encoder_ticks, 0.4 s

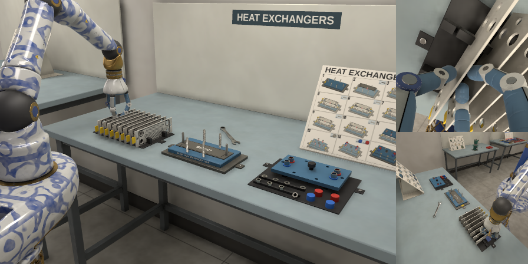R joints -12 36 -21 94 15 53 98, 556 -29 59, 0 0 -100, -39 -92 0, 16, tips 0 -16 146, 14 8 147, -14 8 146. Torso joints 504. Base. Camera -675 -660 496, 91 23 -35, 24 -97 -1
1914,2457,1810,3117,2221,2649,3163,16,0,-16,146,14,8,147,-14,8,146,504,0,0,2048

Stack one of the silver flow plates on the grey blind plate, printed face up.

1913,2457,1810,3117,2221,2649,3163,5,0,-10,146,8,5,147,-9,5,146,504,0,0,2048
